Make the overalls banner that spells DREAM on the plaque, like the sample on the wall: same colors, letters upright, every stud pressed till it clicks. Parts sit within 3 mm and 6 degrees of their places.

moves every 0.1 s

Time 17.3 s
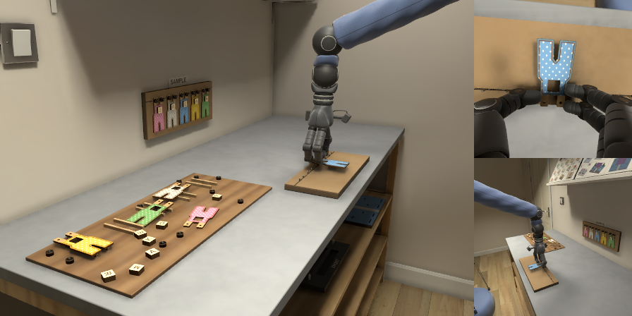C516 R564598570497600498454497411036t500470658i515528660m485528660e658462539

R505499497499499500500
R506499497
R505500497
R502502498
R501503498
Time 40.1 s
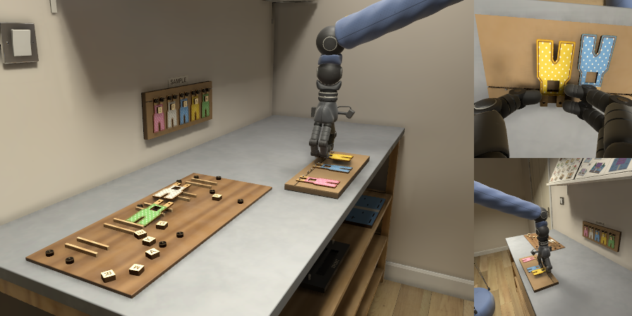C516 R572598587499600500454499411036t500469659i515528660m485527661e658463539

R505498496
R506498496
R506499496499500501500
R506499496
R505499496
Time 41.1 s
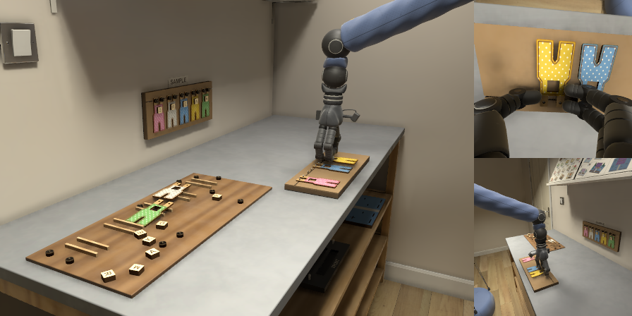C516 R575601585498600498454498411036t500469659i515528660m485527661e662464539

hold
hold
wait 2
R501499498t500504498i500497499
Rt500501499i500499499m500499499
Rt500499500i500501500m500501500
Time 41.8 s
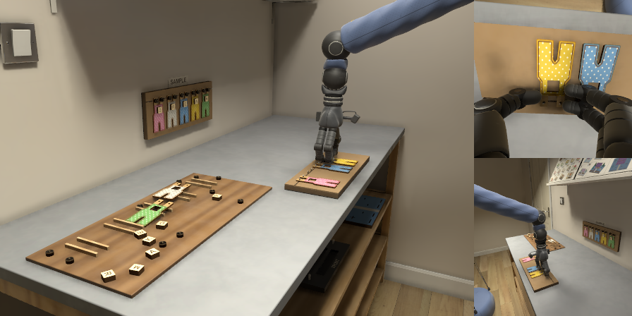C516 R575602585498600498454498411036t500469659i515528660m485527661e662464539

R500496499
R500489499t500498500i500502500m500502500
R497482497t500496500i500506500m500506500
R484479489500496500500e487492500
R468481481500492500500e475492501
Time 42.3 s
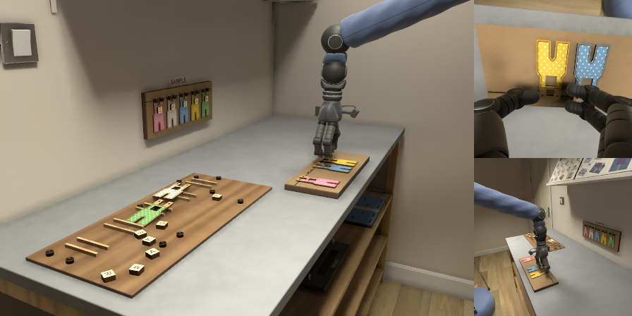C516 R572596584498600498455498410044t500466659i515532660m485532661e661462539

R453487473501487499500e461492501
R447495469501482499500m500500499
R443498467500477500500
R444498467500475500500
R446498468500475500500e445496493
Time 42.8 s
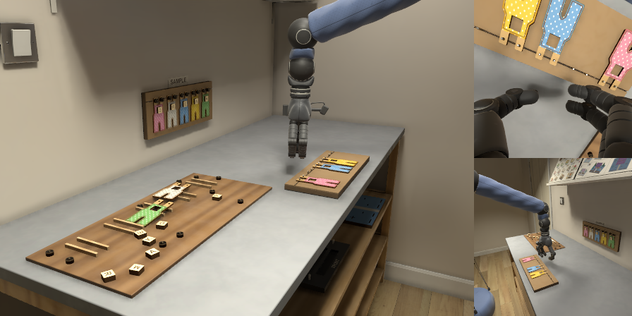C516 R544593568499600499489499401046t500465659i515534660m485533660e639459538

R445498468500475500500
R443497467500474500500
R444498467500474500500
R445498468501475501500e445498483
R445498468501475501500e446500481
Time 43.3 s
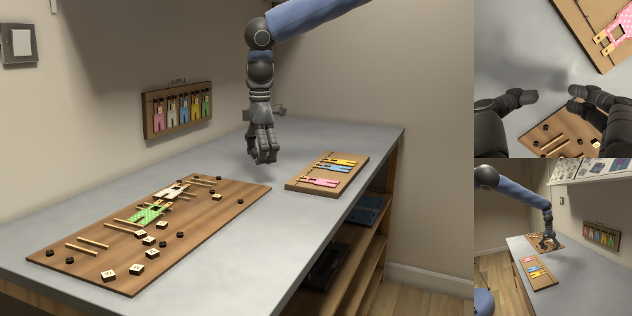C516 R514594551500600499537499407046t500465659i515534660m485533660e609456531

R445497468500475501500e450511481
R445497468500475501500e449512478
R445499467501474500500e446509474
R444498467501474501500e443504468
R446498468501475501500
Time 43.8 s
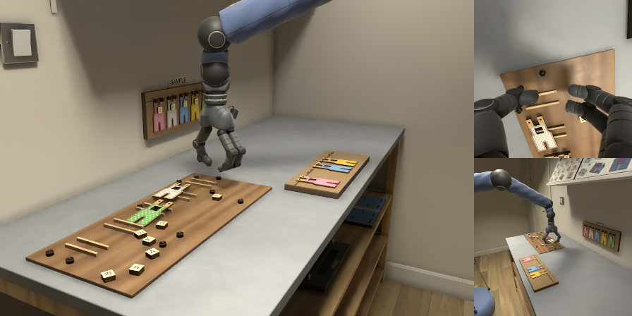C516 R484593535501600499576499435046t500465659i515534660m485533660e581458519

R448498470501477501500
R458502474500482500500
R467503480500487501500e469521476
R480507488501492501500e482522485
R492510494
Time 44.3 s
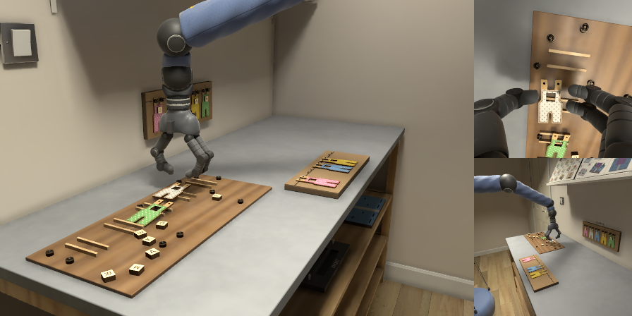C516 R463595524500600500592499461046t500465659i515534660m485533660e562463505

R498507496500499501500
R499498499
hold
hold
R501504498
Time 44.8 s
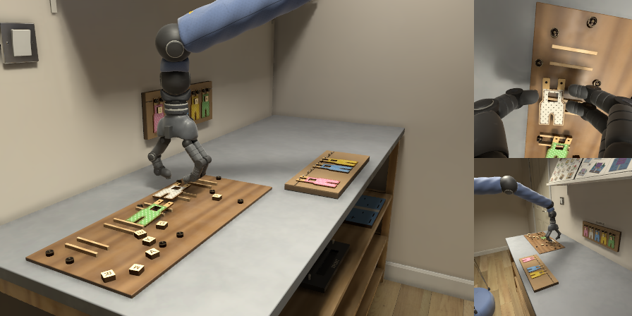C516 R462597523500600500592500462046t500465659i515534660m485533660e561464504

R501509498
R501510498
R500508499
R500504498501500500500
R500501498t500503500i500496500m500496500
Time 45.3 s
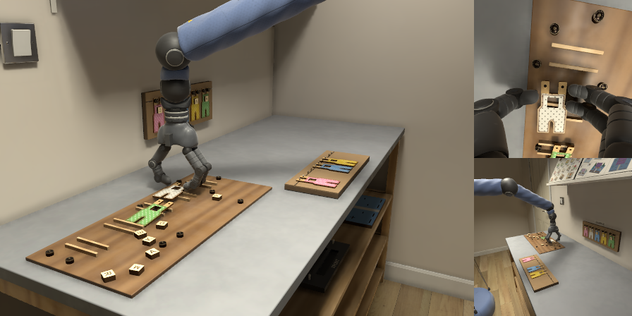C516 R462602523500600500592500462046t500465659i515534660m485533660e560468504

Rt500504500i500495500m500495500
R501499499i500495500m500495500
R501499499t500506500i500495500m500495500
Rt500501500i500499500m500500501
Rt500501499i500499499m500499500
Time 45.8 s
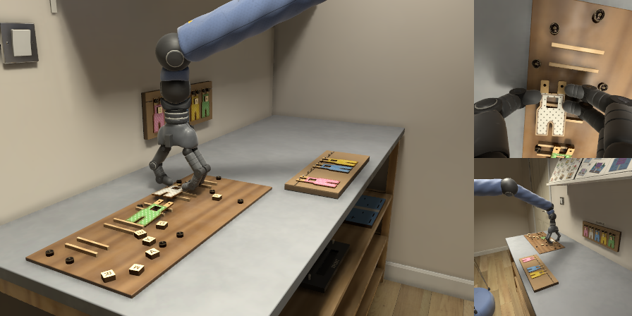C516 R462603523500600500592500462036t500469659i515528660m485528660e560468503

Rt500502498i500498499m500498499
hold
Rt500504499i500497499m500497499
hold
Rm500496499
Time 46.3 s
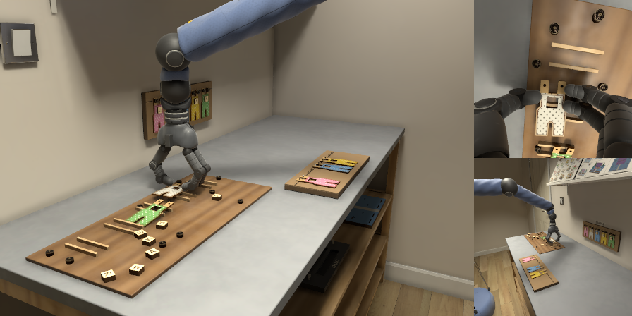C516 R462603523500600500592500462036t500469659i515528660m485528660e560468503

hold
hold
R501492498t500505498
R502484499500499500500
R512475502500496500500
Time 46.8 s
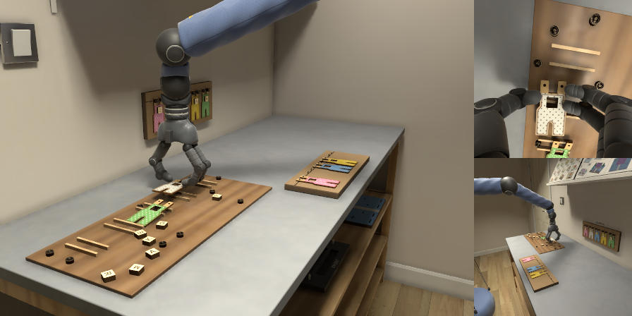C516 R462599523500600500593500463036t500469659i515528660m485528660e561466504

R526472506500493500500
R545479513500486500500
R559491517499479499500
R566497519499475499500
R565498518499472500500e548481526
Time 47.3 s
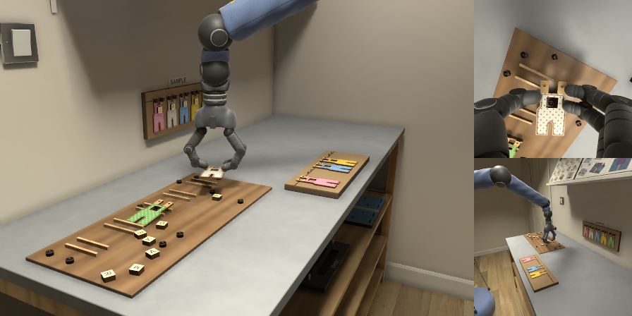C516 R490592531500600501600500497036t500470659i515528660m485528660e583453520

R567499518499471499500e548482523
R566498517499471499500
R565498518500471499500
R564498518500472500500
R565498518499472499500
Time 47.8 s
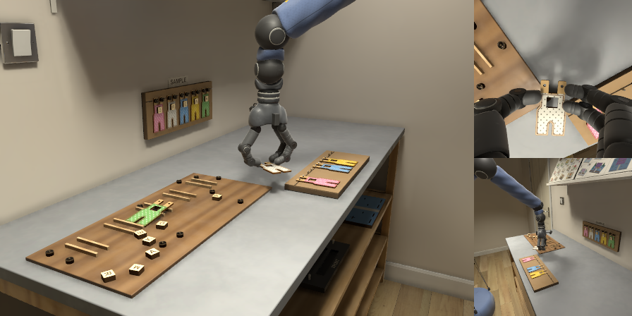C516 R525592541499600501587500549036t500470659i515528660m485528660e613443531

R566499518499471499500e549489511
R564499517499471499500e546488508
R560499516500473499500e546494507
R551502513500477499500e545510508
R540507510500481499500e541522508
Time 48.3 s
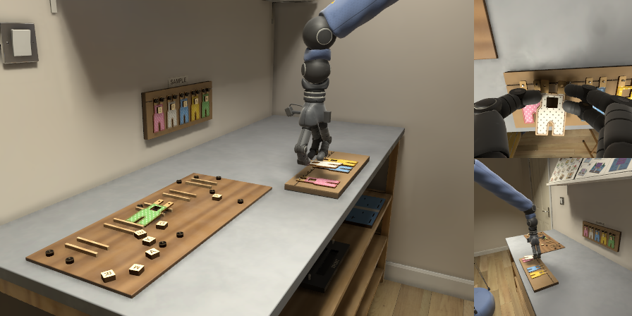C516 R556593550500600500554500584036t500470659i515528660m485528660e641440536

R523511507500488500500e526525506
R510512502500495499500e511523504
R502507499500499499500
hold
R500498499
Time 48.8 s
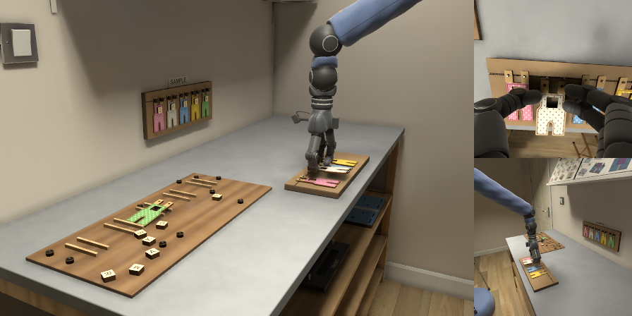C516 R560598551500600500547500588036t500470659i515528660m485528660e649448538

hold
hold
R499499500501500501500e503507501
R497499502502499502500e506509501
R497499502503499503500e507510501
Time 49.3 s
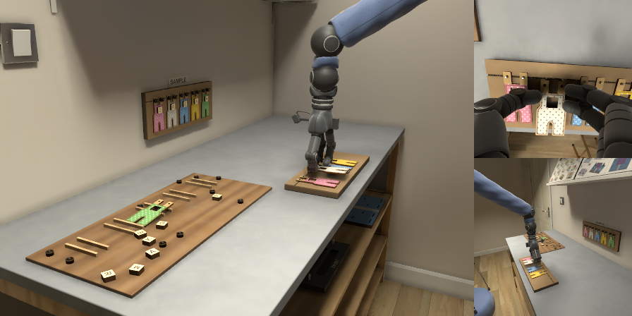C516 R560598553498600502546499589036t500470659i515528660m485528660e650449538

R497498502503500503500e507510501
R498499501502500502500e508513502
Re504512501
R500501500501500501500e504511501
R500503499e503512501
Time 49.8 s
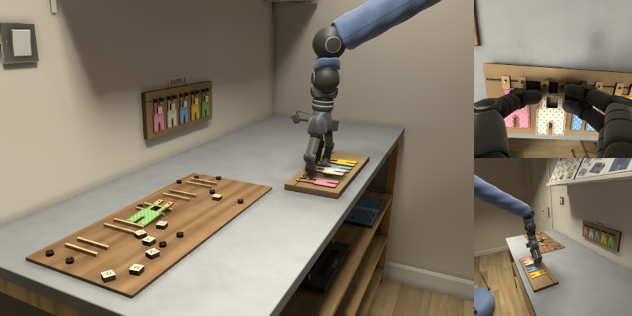C516 R559599554496600505546498589036t500470659i515528660m485528660e654454538

R500503499e501510501
R501505498e498508500
R500503499e499508501
R500502499e500509501
hold
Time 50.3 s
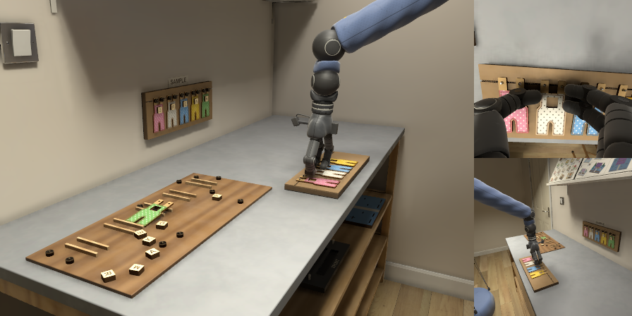C516 R559602554496600505546498589036t500470659i515528660m485528660e655458539

R501501498
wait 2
Rt500503499i500498500m500497499
R500497498t500501500i500499500m500499500
Rt500499500i500501500m500501500
R500495499
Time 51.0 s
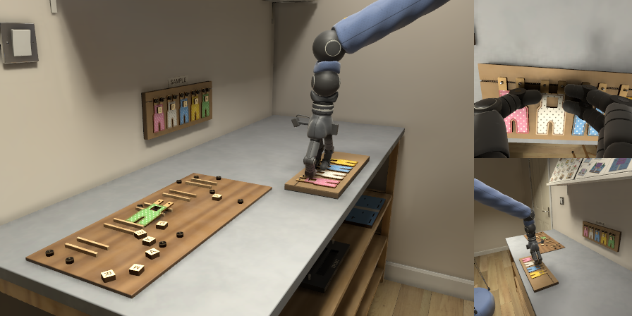C516 R559602553495600505546498589036t500469659i515528660m485528660e655458539

R500489499t500498500i500502500m500502500e506511500
R497482496500501500500t500496500i500505500m500505500
R483480487500504500500
R464480477500509500500
R452489468500515500500
